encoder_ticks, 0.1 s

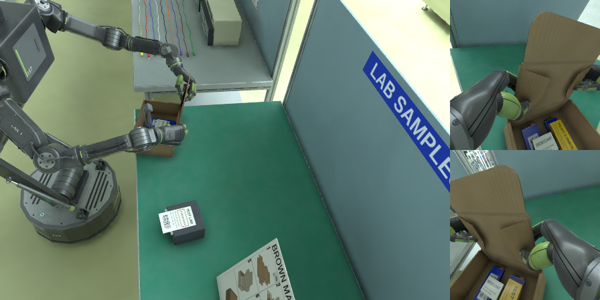R joints 48 26 -36 70 78 -51 25, 638 -92 151, -6 78 -62, 100 7 0, 1, tips 16 44 119, 22 61 123, 6 58 121, -10 41 59, -21 40 53. L joints 51 26 -40 68 81 -50 24, 640 83 148, -8 -78 -62, -99 10 0, 1, tips 15 -43 120, 23 -60 123, 5 -57 121, -10 -40 58, -21 -40 53. Torso joints 435. Base. Camera 795 -986 1117, 3 64 -77, 99 6 10
2600,2348,1643,2847,2935,1471,2336,1,16,44,119,22,61,123,6,58,121,-10,41,59,-21,40,53,2627,2346,1598,2820,2971,1484,2319,1,15,-43,120,23,-60,123,5,-57,121,-10,-40,58,-21,-40,53,435,0,0,2048

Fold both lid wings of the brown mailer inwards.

2606,2333,1639,2832,2936,1474,2328,0,19,68,106,21,42,116,5,45,116,-10,41,58,-21,40,52,2634,2328,1595,2798,2975,1486,2305,0,18,-67,108,21,-44,117,5,-47,117,-10,-41,57,-21,-41,52,435,0,0,2048
